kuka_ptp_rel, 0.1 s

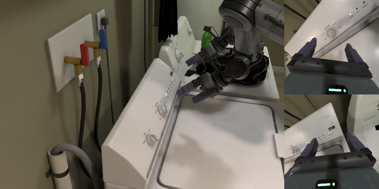R joints -44 119 22 135 -27 -43 -27, 499 -307 1119, 76 -1 -65, -18 -96 -20, 94. L joints 115 -7 -123 117 -74 -35 -15, 478 -10 1101, 76 -1 -65, -51 -63 -58, 94. Torso joints 684. Camera 402 937 1668, 23 -83 -51, -97 -26 0

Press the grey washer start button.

END
